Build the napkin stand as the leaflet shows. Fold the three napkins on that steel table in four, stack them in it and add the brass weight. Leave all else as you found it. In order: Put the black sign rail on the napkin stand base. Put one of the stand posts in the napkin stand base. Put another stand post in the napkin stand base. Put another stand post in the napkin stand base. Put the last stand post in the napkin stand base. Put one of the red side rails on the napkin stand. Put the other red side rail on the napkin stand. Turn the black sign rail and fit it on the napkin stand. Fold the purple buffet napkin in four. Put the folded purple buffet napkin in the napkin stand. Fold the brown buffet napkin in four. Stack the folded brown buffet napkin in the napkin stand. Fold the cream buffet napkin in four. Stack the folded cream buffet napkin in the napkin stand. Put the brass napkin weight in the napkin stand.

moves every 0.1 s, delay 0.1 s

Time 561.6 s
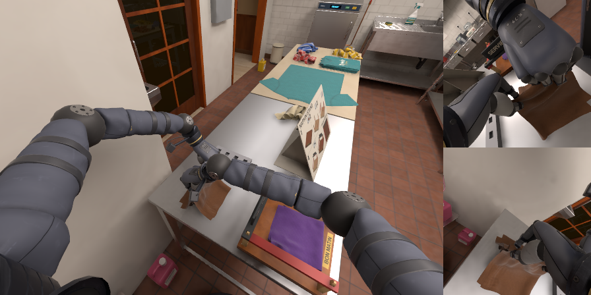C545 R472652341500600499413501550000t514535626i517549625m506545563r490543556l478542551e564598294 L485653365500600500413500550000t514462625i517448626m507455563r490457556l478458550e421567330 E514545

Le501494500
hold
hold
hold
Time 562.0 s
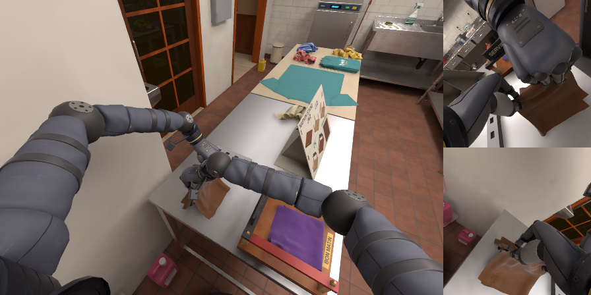C545 R472651341500600499413501550000t514535626i517549625m506545563r490543556l478542551e565598294 L485651365499600500414500551000t514462625i517448626m507455563r490457556l478458550e422565330 E514545

hold
R500493499 L500492500
R500484500 L500484500
R500474500501501500500 L500474500
R500468500 L500468499
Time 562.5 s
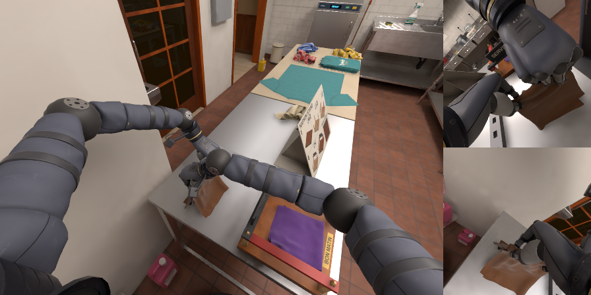C545 R472647341500600499413501550000t514535626i517549625m506545563r490543556l478542551e565596295 L485647365499600500414500550000t514462625i517448626m507455563r490457556l478458550e421563329 E514545

R500465499 L501465499500501500500
R501465499 L501465499
R501465498 L501465498
R501465497499501500500e503481507 L502466497500500500500
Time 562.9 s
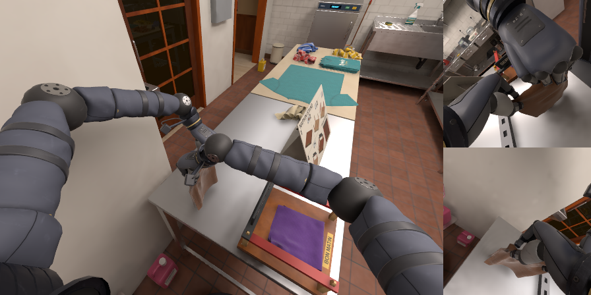C545 R472632341500600500414500550000t514535626i517549625m506545563r490543556l478542551e567590298 L485632365500600500414500551000t514462625i517448626m507455563r490457556l478458550e418554329 E514545

R501465496e504480506 L503466496
R502465496500500500500 L503465495
R502466496 L503465495
R502466495 L503466495
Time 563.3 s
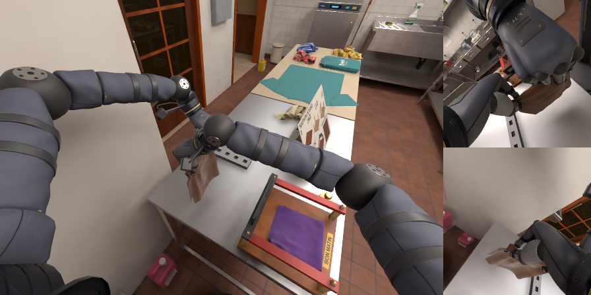C545 R473617339500600500414500551000t514535626i517549625m506545563r490543556l478542551e568582300 L486617363500600500414500551000t514462625i517448626m507455563r490457556l478458550e415546327 E514545

R502465495 L503465495
R502465496 L503465495
R502466496 L504466495
R502467495 L504467495
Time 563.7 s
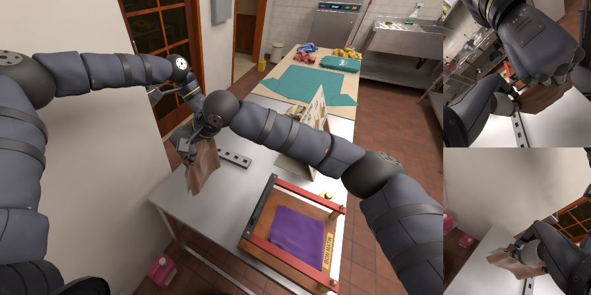C545 R474603338500600500414500551000t514535626i517549625m506545563r490543556l478542551e568575302 L487604362500600500414500551000t514462625i517448626m507455563r490457556l478458550e413539324 E514545

R502473496 L503473495e501484495
R502481497 L502480497
R501490499 L501490498
L500497500
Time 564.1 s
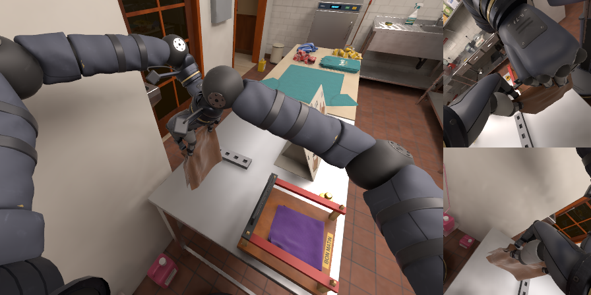C545 R475592336500600500414500551000t514535626i517549625m506545563r490543556l478542551e568569303 L489592360500600500414500551000t514462625i517448626m507455563r490457556l478458550e414533323 E514545

hold
R500500500
hold
hold
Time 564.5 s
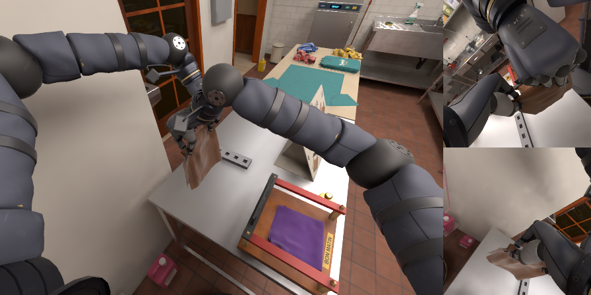C545 R475591336500600500414501551000t514535626i517549625m506545563r490543556l478542551e568568303 L489591360500600500414500551000t514462625i517448626m507455563r490457556l478458550e414533322 E514545

hold
hold
B500500494
B500500478
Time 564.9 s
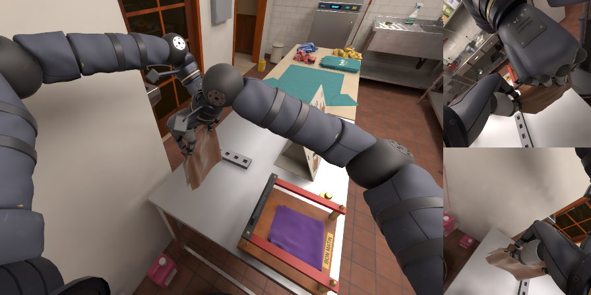C545 R475591336500600500414500551000t514535626i517549625m506545563r490543556l478542551e568568303 L489591360500600500414500551000t514462625i517448626m507455563r490457556l478458550e413533322 E514545

L502500499 B500500460
R504500500 B500500450
B500500452
B500500464
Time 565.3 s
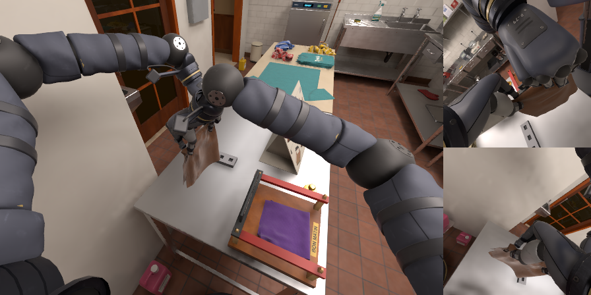C545 R475591336500600500414501551000t514535625i517549625m506545563r490543556l478542551e567568304 L489591360500600500414500551000t514462625i517448626m507455563r490457556l478458550e412533321 E514545

B500500483
R494499499 L494499500
hold
R498500500 L498500500
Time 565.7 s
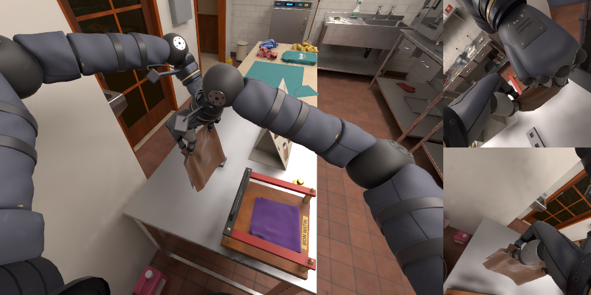C545 R474591336500600500414500551000t514535625i517549625m506545563r490543556l478542551e568568303 L489591360499600500414499551000t514462625i517448626m507455563r490457556l478458550e414533323 E514545

hold
hold
hold
hold
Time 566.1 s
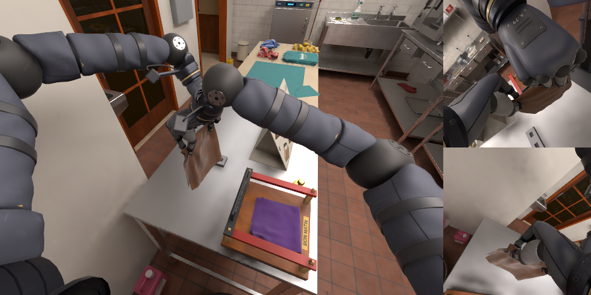C545 R475591336500600500414500551000t514535625i517549625m506545563r490543556l478542551e568568303 L489591360499600500414500551000t514462625i517448626m507455563r490457556l478458550e413533322 E514545

hold
hold
hold
hold
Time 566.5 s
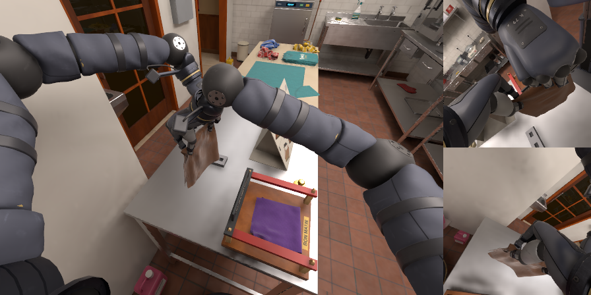C545 R475591336500600500414501551000t514535625i517549625m506545563r490543556l478542551e568568303 L489591360500600500414500551000t514462625i517448626m507455563r490457556l478458550e414533322 E514545

hold
hold
hold
hold
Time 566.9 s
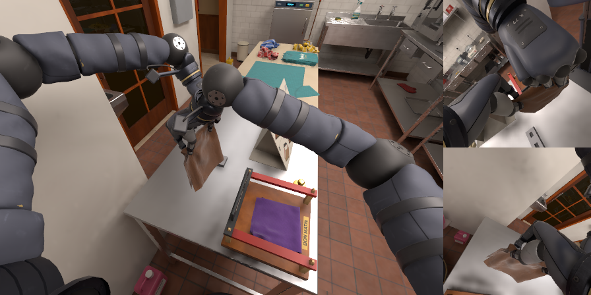C545 R475591336500600500414500551000t514535625i517549625m506545563r490543556l478542551e568568303 L489591360500600500414500551000t514462625i517448626m507455563r490457556l478458550e414533322 E514545

hold
hold
hold
hold
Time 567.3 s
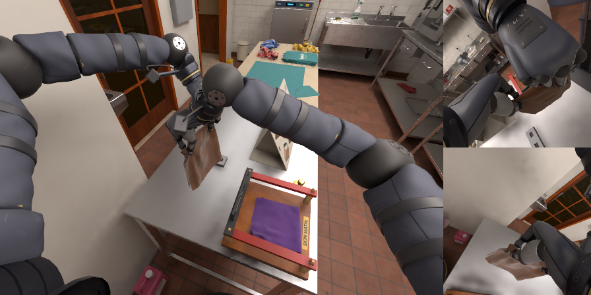C545 R475591336500600500414500551000t514535625i517549625m506545563r490543556l478542551e568568303 L489591360500600500414500551000t514462625i517448626m507455563r490457556l478458550e413533322 E514545

hold
hold
hold
hold
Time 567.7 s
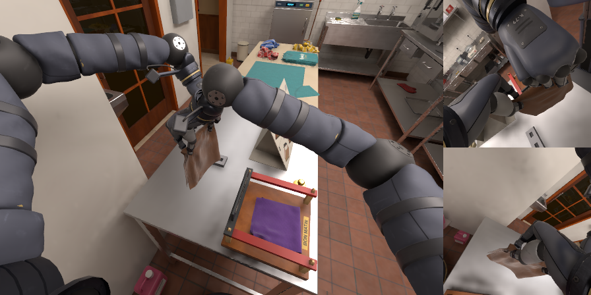C545 R475591336500600500414500551000t514535625i517549625m506545563r490543556l478542551e568568303 L489591360500600500414500551000t514462625i517448626m507455563r490457556l478458550e414533322 E514545

hold
hold
hold
hold
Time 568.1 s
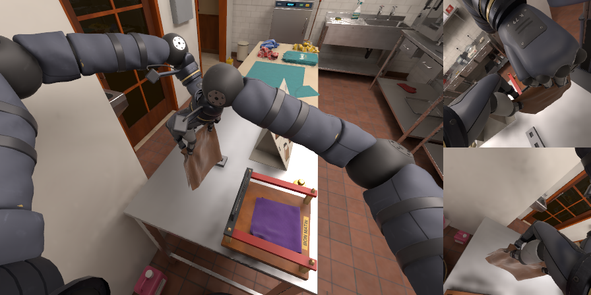C545 R475591336500600500414500551000t514535625i517549625m506545563r490543556l478542551e568568303 L489591360500600500414500551000t514462625i517448626m507455563r490457556l478458550e414533322 E514545

hold
hold
hold
hold
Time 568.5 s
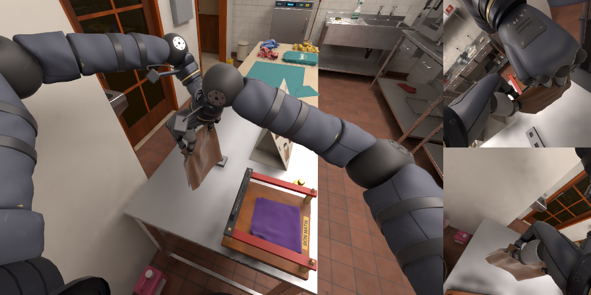C545 R475591336500600500414500551000t514535625i517549625m506545563r490543556l478542551e568568303 L489591360500600500414500551000t514462625i517448626m507455563r490457556l478458550e413533322 E514545

hold
hold
hold
R506500497 L506500497
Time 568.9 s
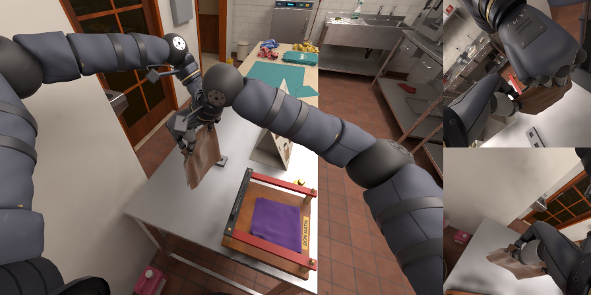C545 R475591336500600500414500551000t514535625i517549625m506545563r490543556l478542551e568568303 L489591360500600500414500551000t514462625i517448626m507455563r490457556l478458550e414533322 E514545

R514500494500499500500 L512500494500499500500
R522500491500498500500 L520500491500498500500
R528501488500497500500 L526500489500497500500
R530501487500497500500 L528501488500497500500
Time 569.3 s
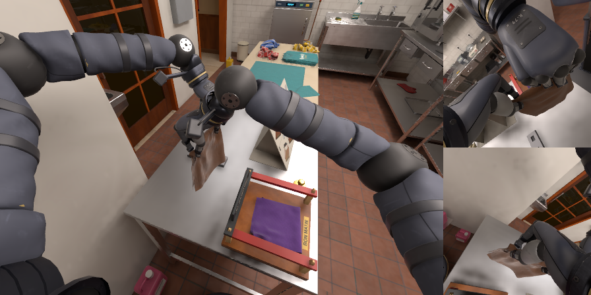C545 R482591333500600500413500549000t514535625i517549625m506545563r490543556l478542551e574570302 L495591357500600500413500549000t514462625i517448626m507455563r490457556l478458550e416532323 E514545

R529501487500497500500 L527501488500497500500
R528501488500497500500 L526501488500497500500
R528501487499497500500 L526501488500497499500
R529501487499497500500 L526501489500497499500
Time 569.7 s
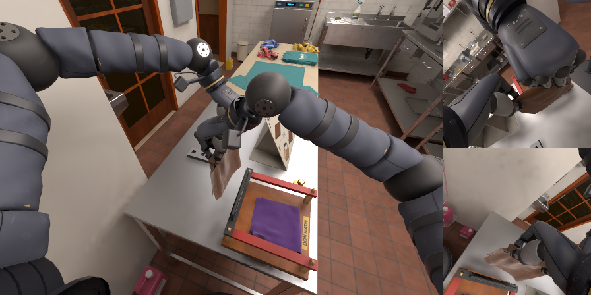C545 R494592328500600500411500545000t514535625i517549625m506545563r490543556l478542551e585572297 L506592352499600500411499545000t514462625i517448626m507455563r490457556l478458550e421530324 E514545

R529501487500497500500 L527500488500497500500
R529501488500497500500 L527500488500497500500
R529501488500497500500 L527501488500496499500
R529501487500497500500 L526501488500497499500
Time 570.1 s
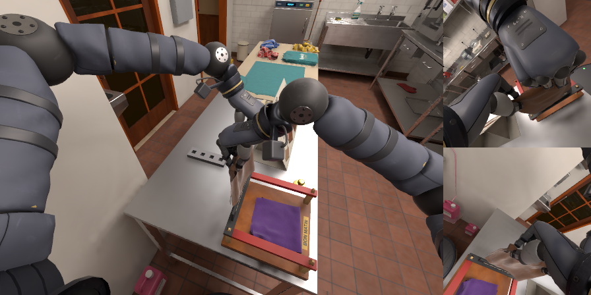C545 R505592323500600500409500542000t514535625i517549625m506545563r490543556l478542551e597575291 L517592347499600500409500542000t514462625i517448626m507455563r490457556l478458550e428528325 E514545

R528502487499497499500 L526501489500497500500
R526506489499497499500 L524506490500497500500
R523512490500497500500 L521512491501497500500
R515521494e514509483 L513521494
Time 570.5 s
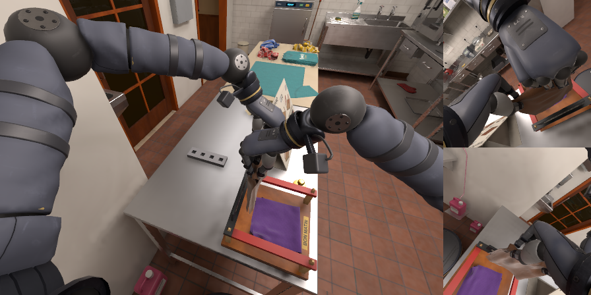C545 R518594317500600500407500537000t514535625i517549625m506545563r490543556l478542551e607577282 L529594342500600500407500537000t514462625i517448626m507455563r490457556l478458550e436527326 E514545

R505528498 L505528498
R500531500 L499532500
R498532501 L498532501
R499532500 L499532500
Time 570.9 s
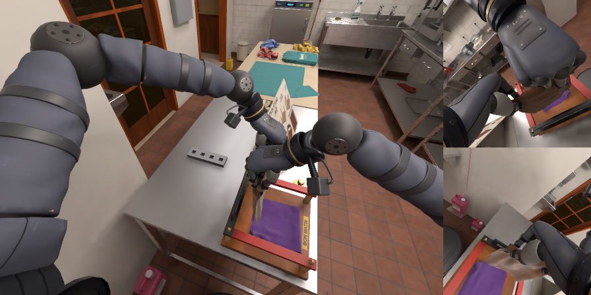C545 R521606316500600500407500536000t514535625i517549625m506545563r490543556l478542551e611583276 L531606341500600500407500536000t514462625i517448626m507455563r490457556l478458550e440531328 E514545

R500531500 L500531499
R500531500 L500530499
R500530500500500500500 L500530500
R500525500 L499525501
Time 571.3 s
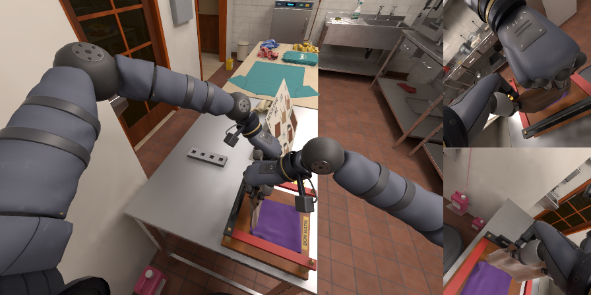C545 R521618316500600500407500536000t514535625i517549625m506545563r490543556l478542551e611590272 L531618341500600500407500536000t514462625i517448626m507455563r490457556l478458550e441538330 E514545

R499517500 L499518501
R500509500 L500509500
R500503499 L500502499
hold
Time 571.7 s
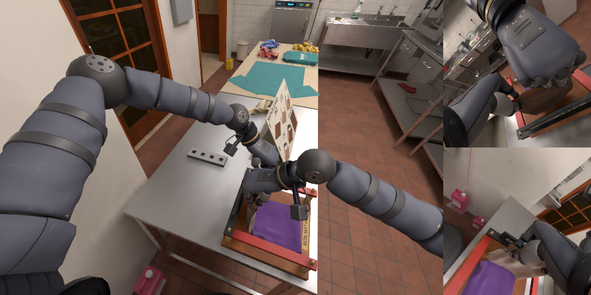C545 R521627316500600500407500536000t514535625i517549625m506545563r490543556l478542551e611594270 L531627341500600500407500536000t514462625i517448626m507455563r490457556l478458550e443543331 E514545

hold
hold
hold
hold
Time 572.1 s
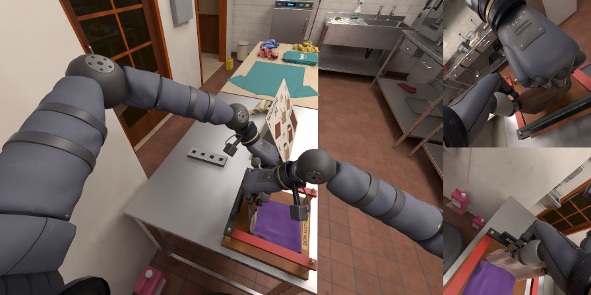C545 R521626316500600500407500536000t514535625i517549625m506545563r490543556l478542551e611594270 L531626341500600500407500536000t514462625i517448626m507455563r490457556l478458550e443543331 E514545

hold
hold
hold
hold
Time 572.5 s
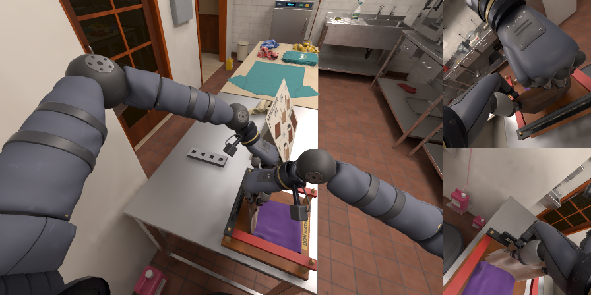C545 R521626316500600500407500536000t514535625i517549625m506545563r490543556l478542551e611594270 L531626341500600500407500536000t514462625i517448626m507455563r490457556l478458550e442543331 E514545

hold
hold
hold
R499503500 L499504500
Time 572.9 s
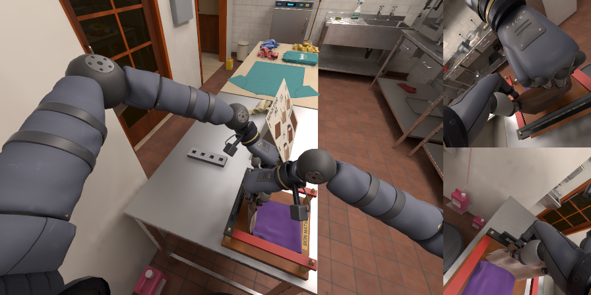C545 R521626316500600500407500536000t514535625i517549625m506545563r490543556l478542551e611594270 L531626341500600500407500536000t514462625i517448626m507455563r490457556l478458550e442543331 E514545

R498508500 L499508499
R498513499 L498513499
R499516499 L499516499
R502517498500500501500 L502517498500500501500
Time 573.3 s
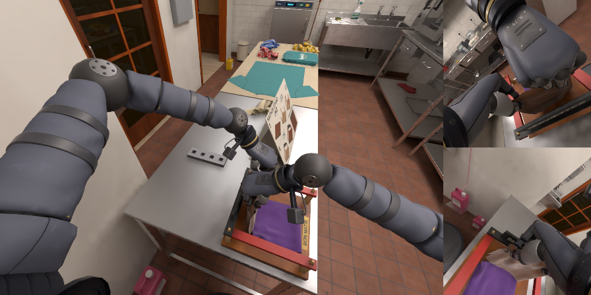C545 R520630316500600500407500536000t514535625i517549625m506545563r490543556l478542551e611595269 L530631341500600500407500536000t514462625i517448626m507455563r490457556l478458550e443545332 E514545

R506516498501500502500 L505516498501500502500
R509515496501500503500 L508515497501500502500
R511514495501500503500 L511513496501500503500
R511513495501500503500 L512513495501500503500
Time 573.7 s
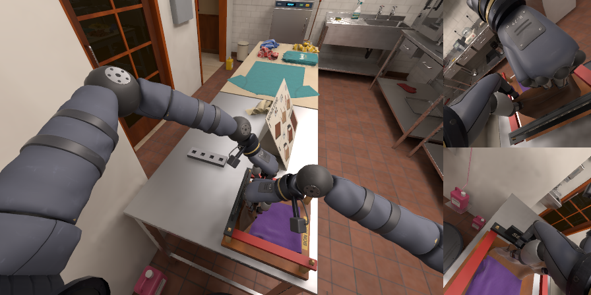C545 R523637315497600501407497536000t514535625i517549625m506545563r490543556l478542551e612598265 L533637340497600501407497536000t514462625i517448626m507455563r490457556l478458550e447548332 E514545

R512512496502500503500 L512513495502500503500e516509500
R512512496502500503500 L512512495502500503500e514511500
R512512495501500503500 L512511495501500503500e513510499
R513512495501500503500 L513512495501500503500e514513499
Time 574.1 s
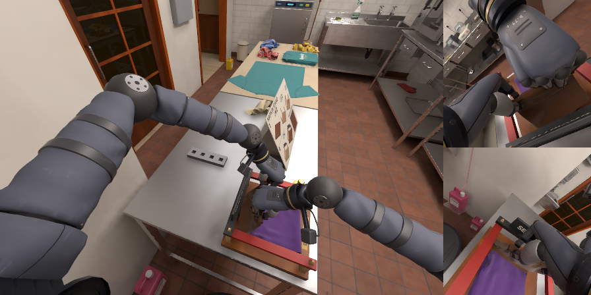C545 R528643313493600503407492536000t514535625i517549625m506545563r490543556l478542551e616600257 L538643338492600503407492536000t514462625i517448626m507455563r490457556l478458550e454551332 E514545

R513512495501500503500 L513512495501500503500e515514499
R513512495501500503500 L513511495501500503500e514512498
R512512495501500504500 L512512495502500503500e514513498
R512512495501500504500 L512512495502500503500
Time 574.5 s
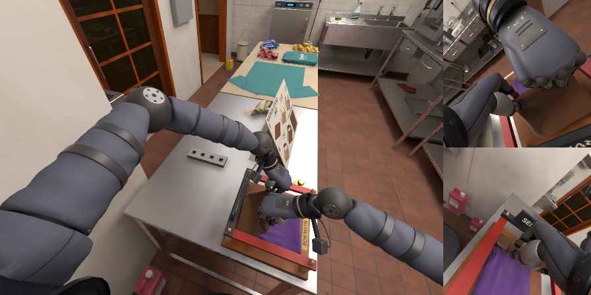C545 R533648311489599505407488536000t514535625i517549625m506545563r490543556l478542551e620600249 L543648336488599504408487536000t514462625i517448626m507455563r490457556l478458550e460558331 E514545

R513511496502500503500 L513511495502500503500
R514512495501500503500 L513511495502500503500
R514511495501500503500 L513511494501500503500e518511495
R513510495502500504500e506496486 L514511494501500504500e516515494
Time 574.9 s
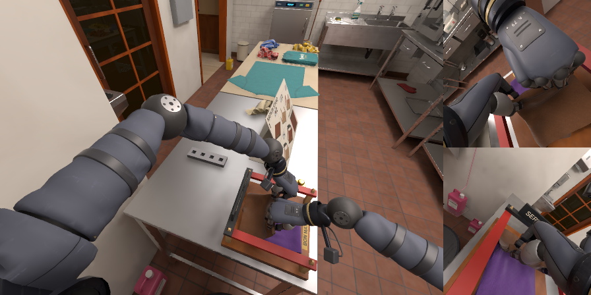C545 R538653309483598506408482535000t514535625i517549625m506545563r490543556l478542551e623599242 L548653334483598507408482536000t514462625i517448626m507455563r490457556l478458550e468561329 E514545

R513510494502500504500 L514510495501500504500e516515493
R514511494501500504500 L514509495502500503500e516515493
R514512494501500503500 L513511494502500503500e515519493
R514510495501500503500 L513510495502500504500e515518491
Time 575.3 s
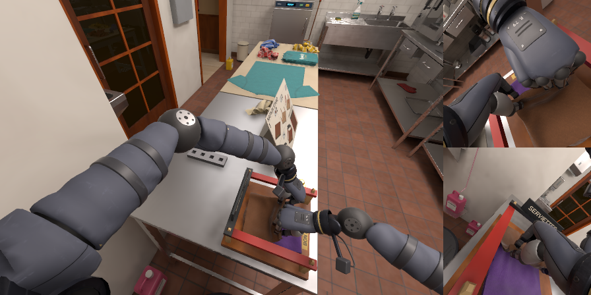C545 R544658306477597509410475535000t514535625i517549625m506545563r490543556l478542551e625598236 L555658331477597509410476535000t514462625i517448626m507455563r490457556l478458550e475567327 E514545

R514510495501500504500 L514511495502500504500e517517489
R514510495502500504500 L514510494502500504500e518517488
R513510494502500504500 L514509494501500504500e517516487
R511507496501500504500 L511507495501500503500e515513489
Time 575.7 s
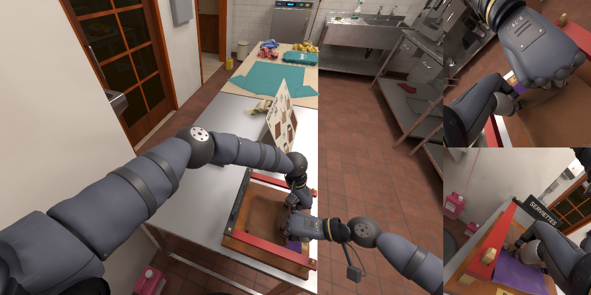C545 R550662304472595511411469534000t514535625i517549625m506545563r490543556l478542551e626598230 L560662329471595511411469534000t514462625i517448626m507455563r490457556l478458550e482575322 E514545

R508504497501500503500 L508505496502500502500e512509491
R504502498 L504502498501500501500
R501501499 L501500500
hold
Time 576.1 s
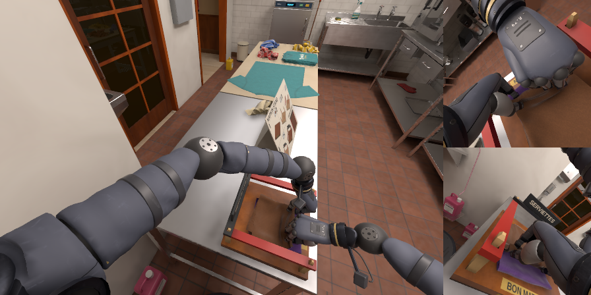C545 R553664303468594513412466534000t514535625i517549625m506545563r490543556l478542551e625599227 L563664328468594512412466534000t514462625i517448626m507455563r490457556l478458550e487580318 E514545

hold
Ri504479490
Rt502519493i502487494m500499503r500499502l500499501 Lt503483494i503514494m500500502r499501502l500501501
Rt502506497i500502499m500498507r500498506l500499503 Lt502497497i500500498m500501506r500501503l501501503
Rt501496499i498515502m500499507r500498505l501497506 Lt501506499i498488500m500503509r500503508l501503506e499504500
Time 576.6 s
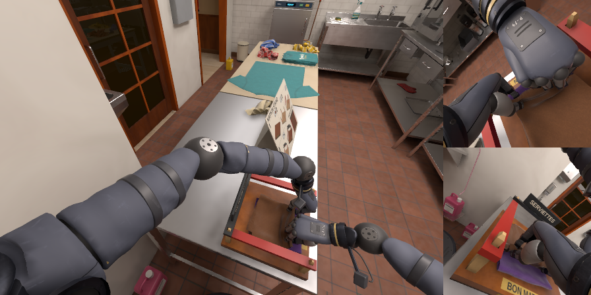C545 R553664303468594513412466534000t514536625i517549625m506545563r490543556l478541551e625599227 L563664328469594512412466534000t514462625i517448626m507455563r490457556l478459551e487580318 E514545

Rt501494499i498514500m500499508r500498507l501498507 Lt500508500m500501509r500501505l501502507
Ri498512500m500500503r500499505 Lt500509501i498490500
Rt500497500i500504499m500500502 Lt500504501i499497500r500500502
R500500500i500501500m500500502l500500501 Lt500501500r500500502l500500502
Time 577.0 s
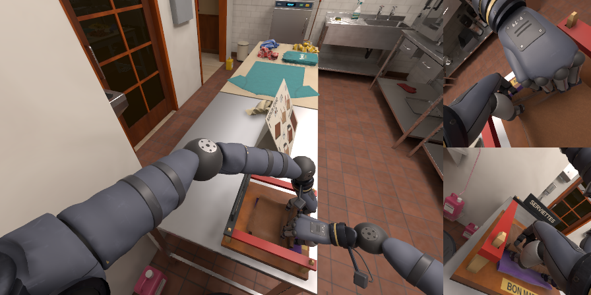C545 R553664303468594513412466534008t515531624i515564625m507543572r490540565l479539559e625599227 L563664328469594512412466534008t515470624i515437625m507457574r490459563l479461558e487581318 E514545

Ri500499500 Lt500499500r500500502
Lr500500502
Le500504500
L500500500r500501501
Le499505500
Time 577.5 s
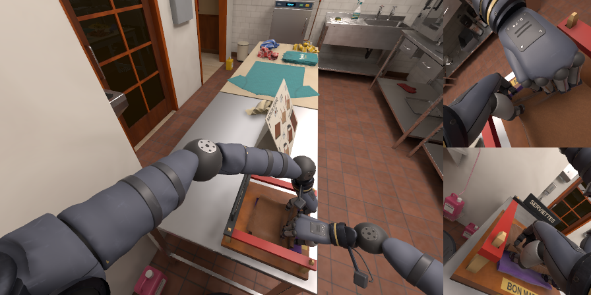C545 R553664303468594513412466534008t515531624i515563625m507543574r490540566l478539559e625599227 L564664328469594512412466534007t515469625i515437625m507457574r490459566l479461560e487581318 E514545

R501499499 L501499500
R502499499 L502499499e499506498
R504499498 L504499498499500499500e499507497
R506499498 L505499497499500498500e499506498
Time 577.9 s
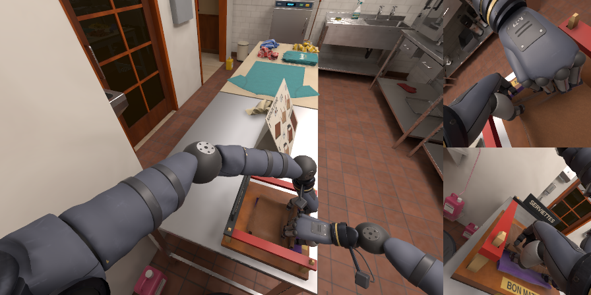C545 R554664303468594513412466534008t515531624i515563625m507543574r490540566l478539559e626598227 L564664327469594512412467534007t515469625i515437625m507457574r490460566l479461560e487583317 E514545

R507498497 L506498498499500497500e499507498
R507498497 L506498497499500497500e499507498
R507498497 L507498497499500497500e500506497
R508499497 L508498497499500496500e500505498
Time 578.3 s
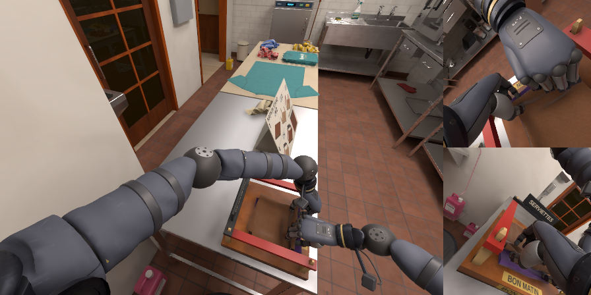C545 R557663301468594513412466534008t515531624i515563625m507543574r490540566l478539559e627597225 L567663326473596511411471535007t515469625i515437625m507457574r490460566l479461560e486586316 E514545

R509499497 L508499497499500496500e500506497
R509499497 L507499497499500497500e501506497
R509499496 L508498497499500497500
R509499496 L508498497499500497500
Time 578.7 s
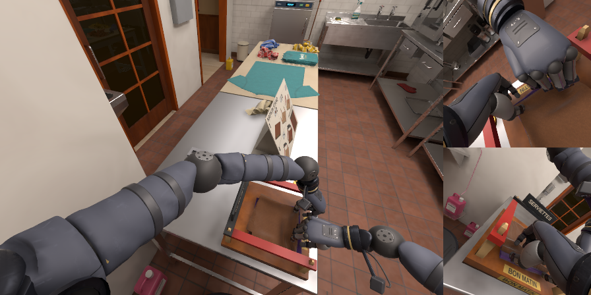C545 R561663300468594513412466534008t515531624i515563625m507543574r490540566l478539559e627595223 L571662325478597509409476535007t515469625i515437625m507457574r490460566l479461560e487588315 E514545

R509497497 L508496497498500496500
R508494497 L507494497498500496500
R505488497499500498500 L504488498
R503482499498500496500 L502482499500500498500
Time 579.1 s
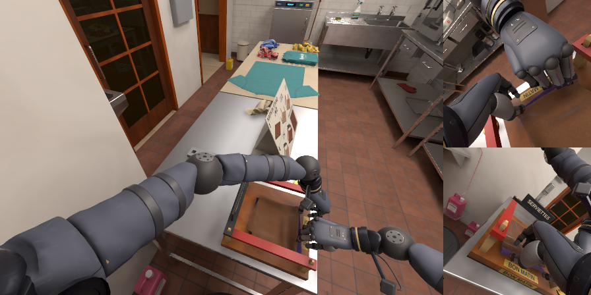C545 R564661298469594512412466534008t515531624i515563625m507543574r490540566l478539559e628593221 L574660324483598507408481536007t515469625i515437625m507457574r490460566l479461560e487589314 E514545

R501478500498500496500 L500479500499500498500
R500477500499500496500 L499478500499500498500
R499472500498500495500 L498472501499500497500
R498467500497500494500 L496467501499500497500
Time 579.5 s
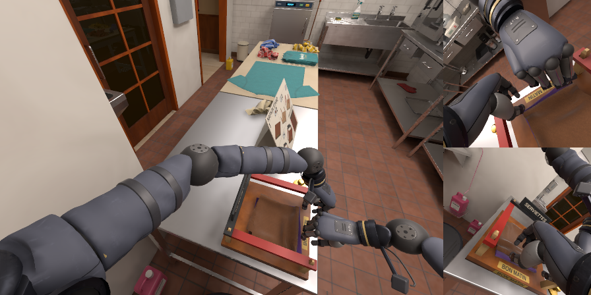C545 R565651298475596510410473535008t515531624i515563625m507543574r490540566l478539559e631587220 L574651323486599506408485536007t515469625i515437625m507457574r490460566l479461560e485585318 E514545

R496464501498500494500 L494464502498500497500
R495463502498500493500 L494463502498500496500
R495462502497500493500 L494462502498500496500e485482511
R495463502497500493500 L494464502499500496500e487482510
